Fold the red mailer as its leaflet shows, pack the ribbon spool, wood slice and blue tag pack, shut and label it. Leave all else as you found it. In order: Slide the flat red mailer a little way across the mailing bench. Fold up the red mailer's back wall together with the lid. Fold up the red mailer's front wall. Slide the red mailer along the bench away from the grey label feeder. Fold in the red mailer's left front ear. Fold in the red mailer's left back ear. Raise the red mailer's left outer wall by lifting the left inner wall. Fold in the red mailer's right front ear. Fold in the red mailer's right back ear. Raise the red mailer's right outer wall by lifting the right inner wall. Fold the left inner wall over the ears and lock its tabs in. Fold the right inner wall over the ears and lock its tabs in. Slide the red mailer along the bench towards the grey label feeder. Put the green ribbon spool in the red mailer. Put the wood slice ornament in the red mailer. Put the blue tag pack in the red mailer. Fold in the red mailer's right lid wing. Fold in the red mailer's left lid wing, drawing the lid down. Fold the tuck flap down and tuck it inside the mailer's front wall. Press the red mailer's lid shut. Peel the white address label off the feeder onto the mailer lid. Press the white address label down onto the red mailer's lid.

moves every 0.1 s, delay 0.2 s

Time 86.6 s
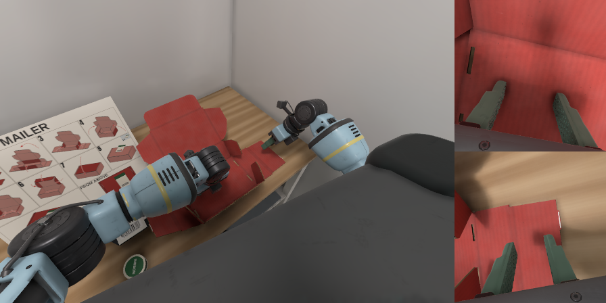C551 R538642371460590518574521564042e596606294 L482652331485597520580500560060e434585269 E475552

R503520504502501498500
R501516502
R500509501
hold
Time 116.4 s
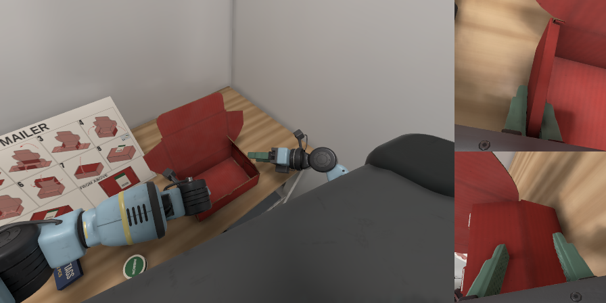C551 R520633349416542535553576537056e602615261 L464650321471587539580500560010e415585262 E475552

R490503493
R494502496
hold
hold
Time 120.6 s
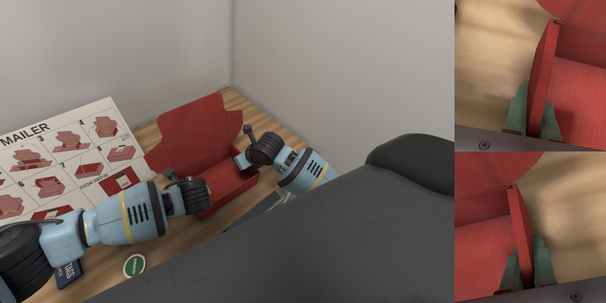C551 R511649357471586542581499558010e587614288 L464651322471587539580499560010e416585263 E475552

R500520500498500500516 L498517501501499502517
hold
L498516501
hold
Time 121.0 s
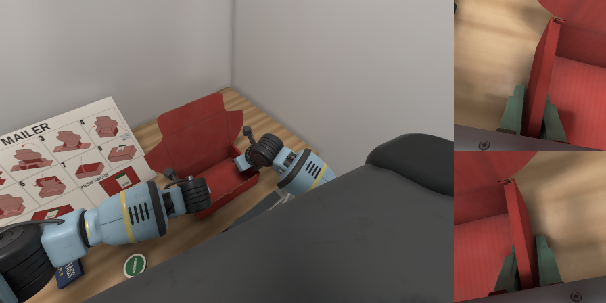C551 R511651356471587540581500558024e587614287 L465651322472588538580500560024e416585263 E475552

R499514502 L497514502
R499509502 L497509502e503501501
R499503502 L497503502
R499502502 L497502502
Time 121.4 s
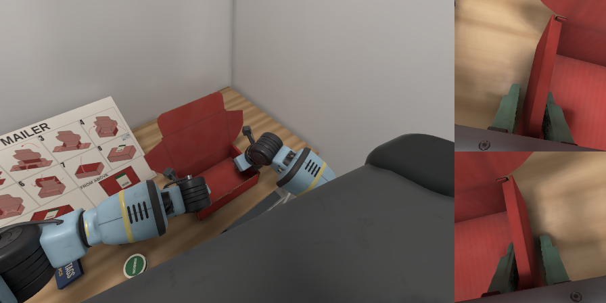C551 R512651356473588539581500558026e587614288 L465651321473589537580499560027e416585263 E475552

hold
hold
hold
R499501501501500501483 L500502502502500501482
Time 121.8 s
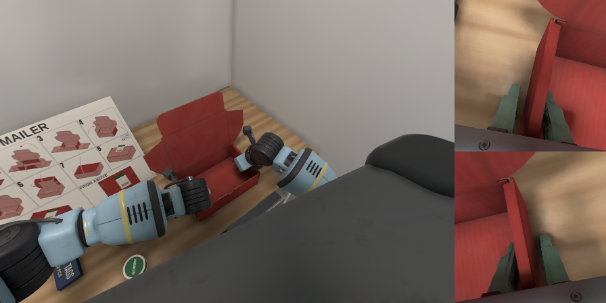C551 R512650355472587540581500558026e587614287 L465650321471588538580500560027e416584263 E475552

R499499501 L500499502
R499499501
R498499500 L498500500
R491499493 L492501493
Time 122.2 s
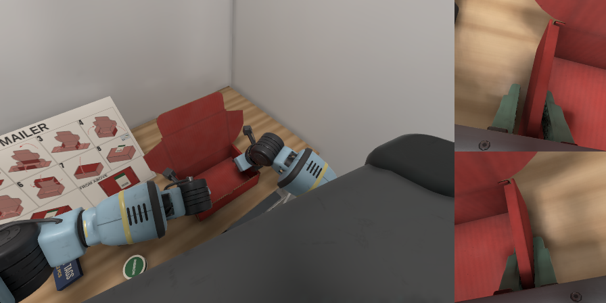C551 R512650355472587540582500558010e588614286 L464649321470587539580500560027e416584262 E475552

R483500487 L484501487
R479501484 L478502483
R479501483 L478502483e478497489
R480501483 L479502484e480496489
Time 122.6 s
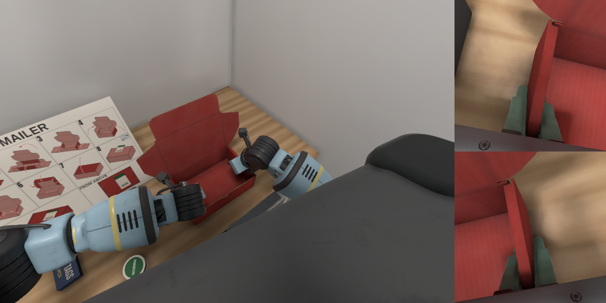C551 R507649352471587541582500558010e585615286 L460649317470586540580500560010e412584260 E475552

R481501485500500501513 L480502485499499500513e482497488
R488500491 L487502491
R496501496
hold
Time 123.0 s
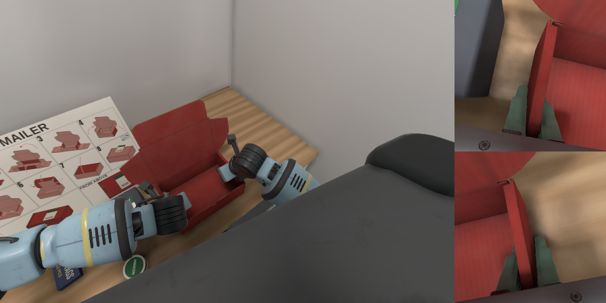C551 R498649345471586541582500558023e579618283 L451650311470587540580499560023e402583254 E475552

L501501500
hold
hold
hold
hold
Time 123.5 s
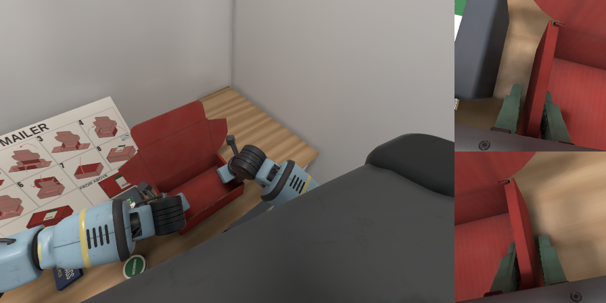C551 R498649345471586541582500558023e579618283 L451650310470587540580500561023e402583254 E475552

R500501499 L500501499
hold
L500502499
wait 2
R502479498 L502481497498500499500
R503458496500499499500 L503461495496500498500
R504451497502495497500 L503453494496500497500e490478506
R507457497503490495540 L502459492496500497500e491479505
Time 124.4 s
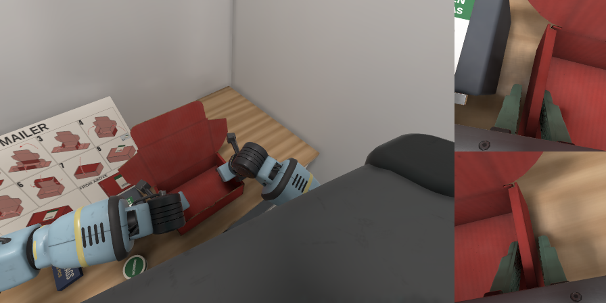C552 R499643344471586541581500558023e579618283 L452644309471588538580500561023e401582254 E475552

R512464499504488494540 L500467489496500498500
R517470501504489495540 L497476485497501498540
R524477503503489495540 L495486479497503498540
R531482505503488494530 L492492474496506498540
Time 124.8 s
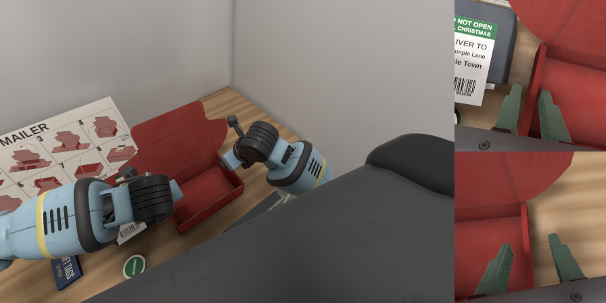C551 R503626343471586541572492569052e581614291 L452628305475591533580500560023e397574256 E475552

R538486507504487494500 L489498466495508498540
R540489507505487494500 L487503459494509498532e475496474
R526494504503492496500 L486506454493510498500e473495469
R509498501 L485506453493511497500e473495465
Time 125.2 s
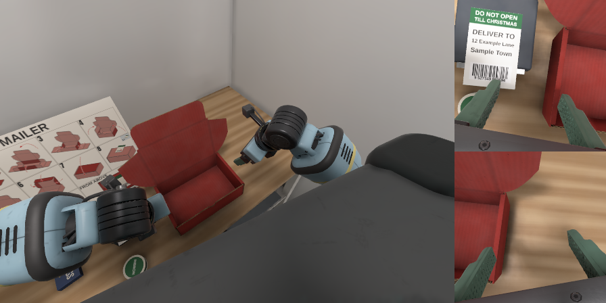C552 R517618346471587541557482580090e594606295 L448625292481594529585501552080e389572249 E475552

L484507454493511497500
L485509458494510497500
R500500501500500500500 L487511469495508498500
R500501500 L490515479495507498500
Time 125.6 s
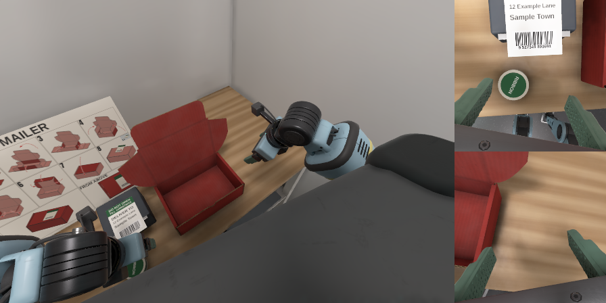C551 R522617346471587541553479582090e601603295 L442628270490597522593501536090e376570230 E475552

L492517486496506499500
L494520489497505499500
L496526498496506498500
R500500500 L497531506495507498500e502505501
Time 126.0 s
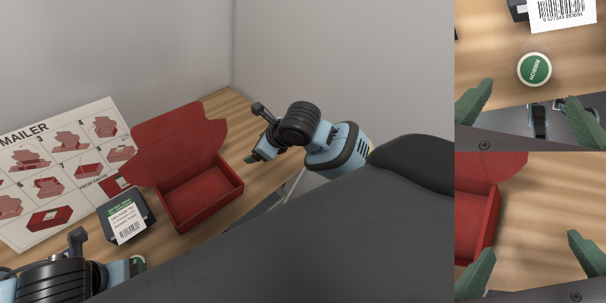C551 R521617346471587541553479582090e601603295 L438634263494598518596501528090e373570222 E475552

L498521506497505499500
L500507503
hold
hold
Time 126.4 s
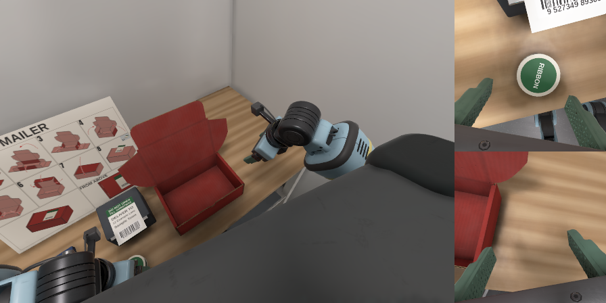C552 R521617346471587541553479582090e601603295 L437644265497599513598500520090e373572221 E475552

hold
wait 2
L499499500
hold
hold
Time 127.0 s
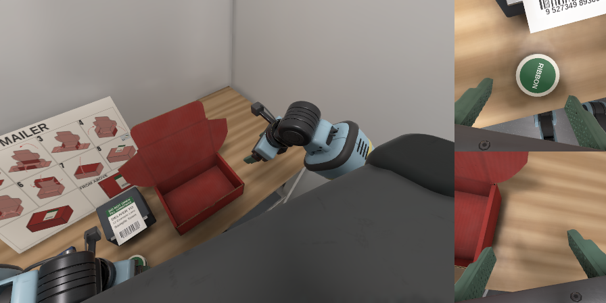C551 R521617346471587541553479582090e601603295 L437644265497599514598500520090e373572221 E475552

hold
L502505510
L503511518
L502514516
L501515508
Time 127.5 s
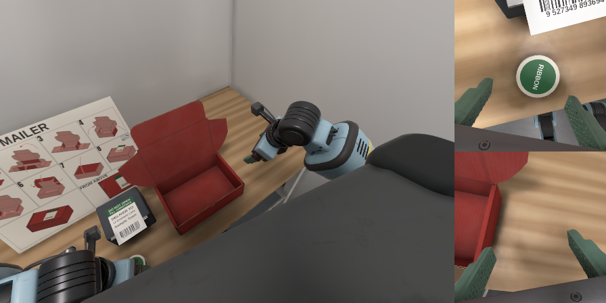C551 R521617346471587541553479582090e601603295 L437644266497599514598500520090e373572222 E475552

L501515502
L501513499
L500508500
hold
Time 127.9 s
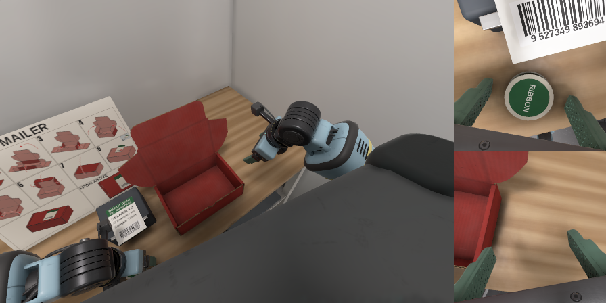C551 R521617346471587541553479582090e601603295 L438651271497599513598500520090e376576225 E475552

hold
L500500500500500500496
hold
L500500500500500500496
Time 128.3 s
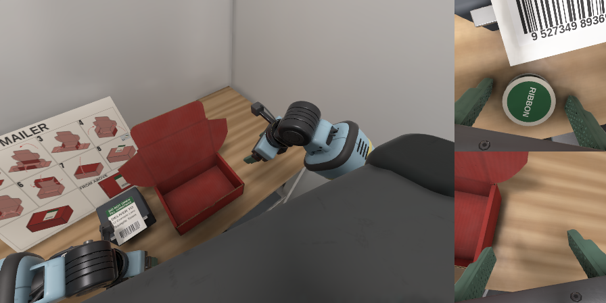C551 R521617346471587541553479582090e601603295 L438653271497599514598500520090e376577225 E475552

hold
L500499500500500500496
hold
L500500500500500500496
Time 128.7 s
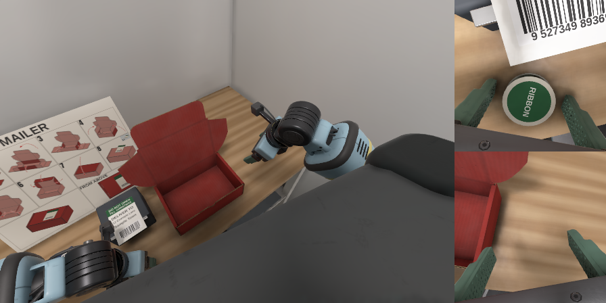C551 R521617346471587541553479582090e601603295 L438653271497599514598500520082e376577225 E475552

hold
L500500500500500500496
L500500500
L500500500500500500496
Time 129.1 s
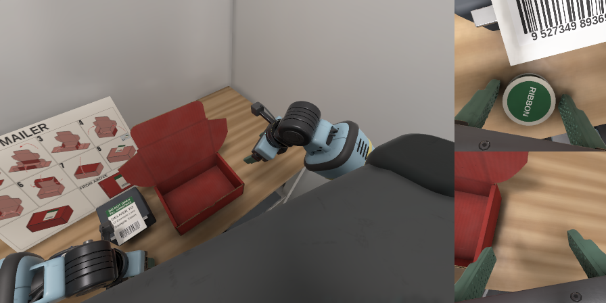C551 R521617346471587541553479582090e601603295 L437652271497599514598500520074e376577225 E475552

hold
L500500500500500500496
hold
L500500500500500500496
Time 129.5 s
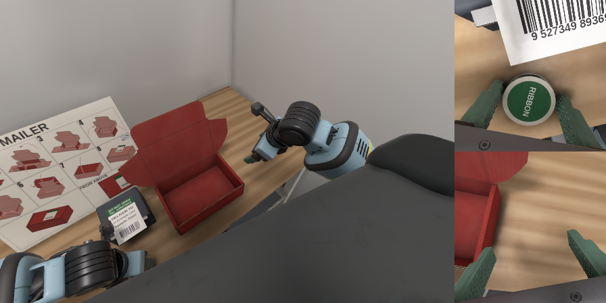C551 R521617346471587541553479582090e601603295 L437652271497599514598500520062e376577225 E475552

hold
L500500500500500500496
hold
L500500500500500500496
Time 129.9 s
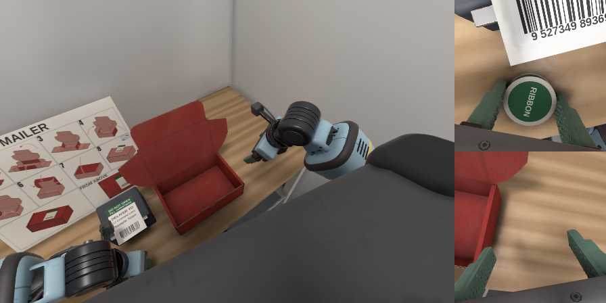C551 R521617346471587541553479582090e601603295 L437652271497599514598500520058e376577225 E475552

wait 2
L501479495e495488500
L502458490e490479498
L502453490e490479498
L503458492e493482501
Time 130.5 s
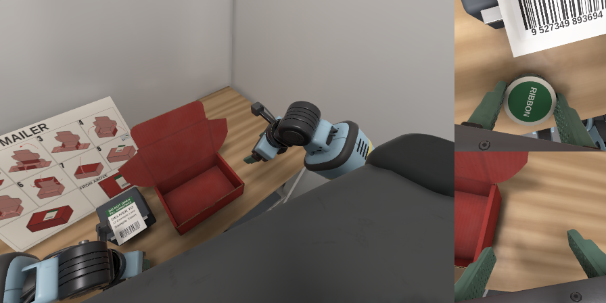C552 R521617347471587541553479582090e601603295 L438646269497599514598500520057e375575225 E475552

L504467498e498486507
L507476505500499500500
L511485513500496500500
L515490521500494500500
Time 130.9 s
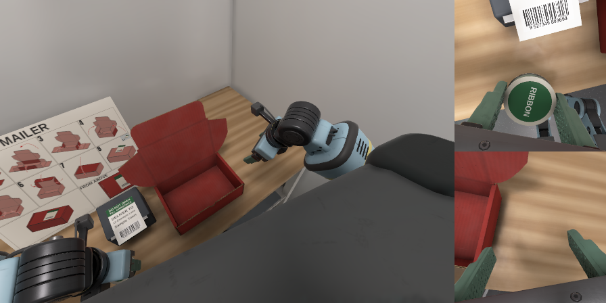C551 R521617346471587541553479582090e601603295 L440630267497599514598500520057e373567225 E475552

L521495531500492500500
L525497540500489500500
L528498543500488500500e531503543
L528498543500488500500
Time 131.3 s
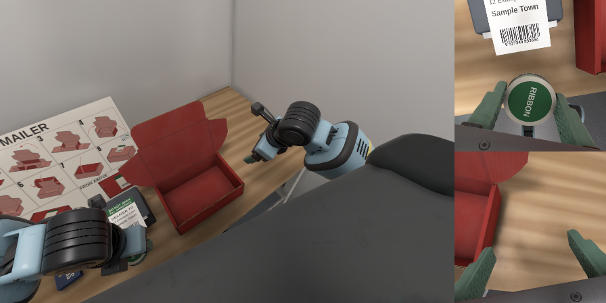C551 R521617346471587541553479582090e601603295 L449626280496599513595500533057e381568242 E475552

L527497544501488500500
L527498542501488500500
L524500538501490500500
L521503533501491500500
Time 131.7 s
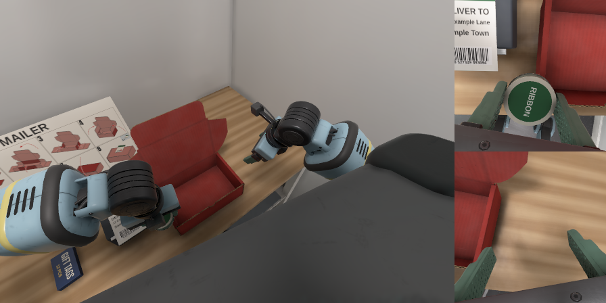C551 R521617346471587541553479582090e601603295 L459625297493599512588500547057e392569254 E475552

L516508525501494500500e523502516
L511514517501496500500e517504509
L506523510e511509503
L503531505
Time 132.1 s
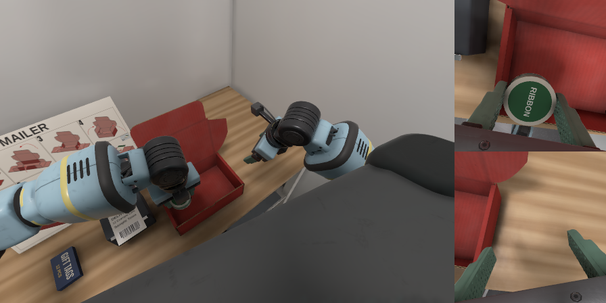C551 R521617346471587541553479582090e601603295 L467627310492599511582500557057e405570264 E475552

L501538502
L500537501
L500531500
L500523499
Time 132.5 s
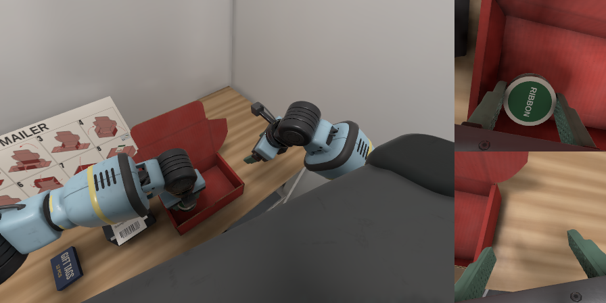C551 R521617346471587541553479582090e601603295 L468641312492599511581500558057e409576264 E475552

L501517500
L500513500
L500507500
hold
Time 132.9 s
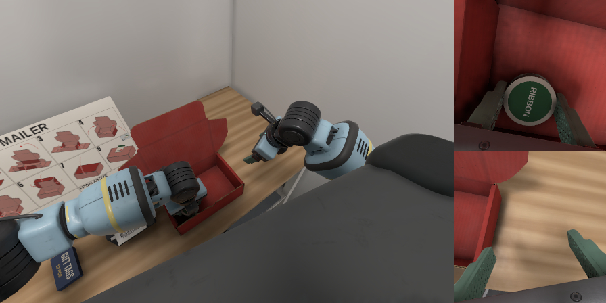C551 R521617346471587541553479582090e601603295 L469651312492599512581500558057e411581262 E475552

hold
L500501499500500500510
hold
hold
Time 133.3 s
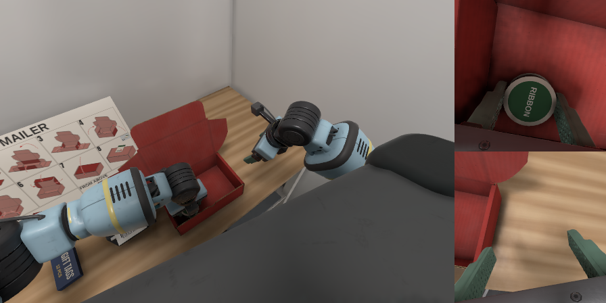C551 R521617346471587541553479582090e601603295 L468652312492599512581500558058e412582262 E475552

hold
L500488500e497491504
L500466500e493481507
L498451501
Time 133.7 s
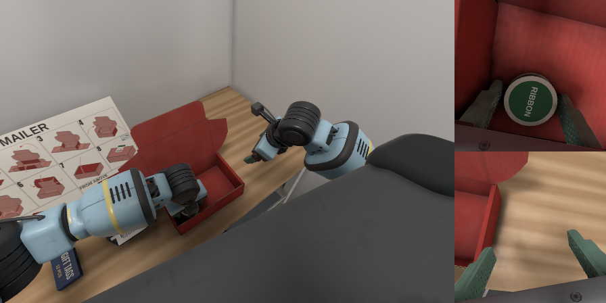C551 R521617346471587541553479582090e601603295 L468652312492599512581500558067e412582262 E475552

L497451500
L494459498499501500500
L488467497500502500500
L480476495502504501507
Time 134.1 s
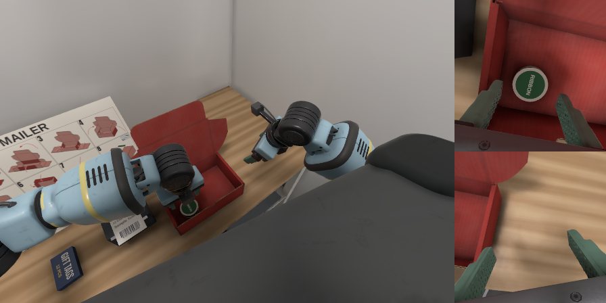C551 R521617346471587541553479582090e601603295 L467630312492599512582500558067e407572264 E475552

L473483493503508501500e473485487
L465487491504511501500e466485479
L455490489505514502500e459487469
L450493487506515502500e457488460
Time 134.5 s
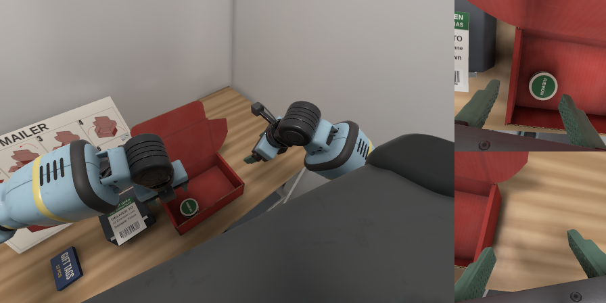C551 R521617346471587541553479582090e601603295 L458622309492598516586498550074e399567261 E475552

L449493486506515501500e458488455
L450492487506516501500e462487451
L450493487506516502500e467488448
L451491488507515502500e472487446
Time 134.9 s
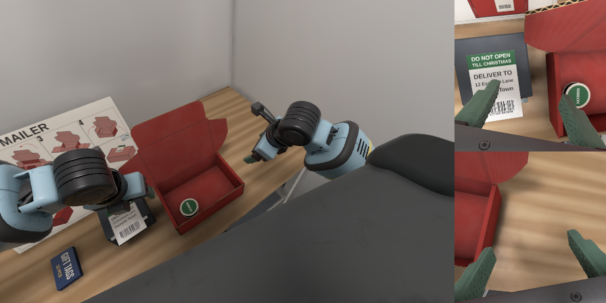C551 R521617346471587541553479582090e601602295 L437618303495596527595497530074e381561245 E475552

L451493486506515502500e476487444
L451493486506515502500
L450492487506516501500
L462495490505512501500
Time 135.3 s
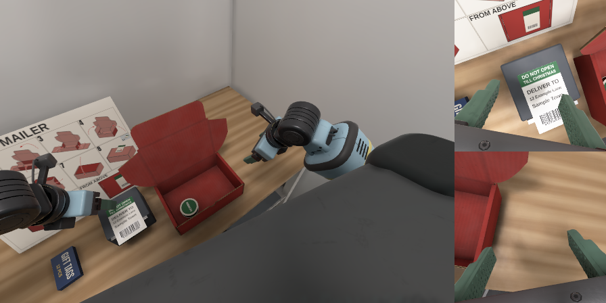C551 R521617347471587541553479582090e601603295 L415615298499593537600499506074e369557221 E475552

L482497495503506501500
L496499500
hold
hold
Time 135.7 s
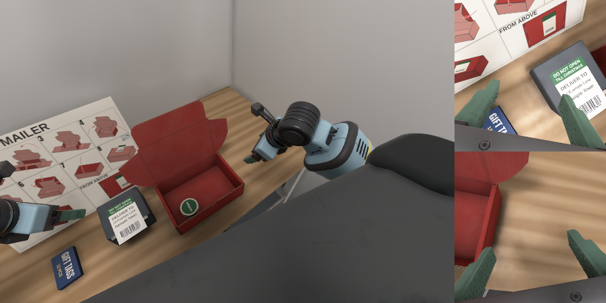C551 R521617347471587541553479582090e601603295 L402613294503590543600500492074e365553204 E475552

hold
hold
B499502500
B498505499
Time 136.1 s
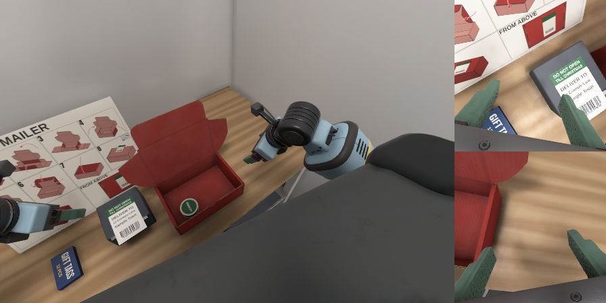C551 R521617347471587541553479582090e601603295 L402613294503590543600500492074e365553204 E475552

B497509498
B496513498
L499501499 B494517497
B493520497
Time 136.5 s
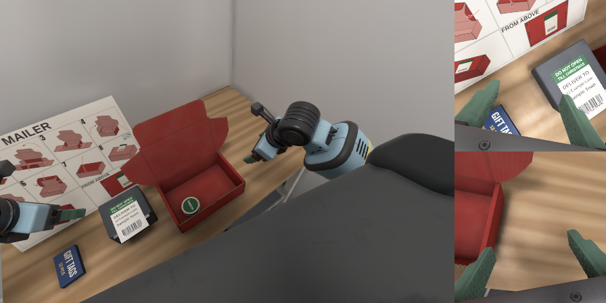C552 R521617347471587541553479582090e601603295 L402613294503590543600500492074e365553204 E475552

B492523496
B491526496
L500500500 B490529495
B489531495
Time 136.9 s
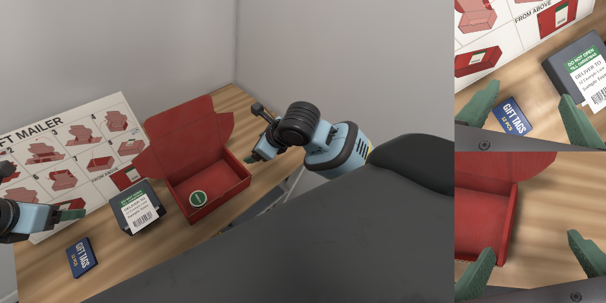C552 R521617347471587541553479582090e601603296 L402613294503590543600500492074e366553204 E475552

B488533495
B488535494
B487536494
B487538494
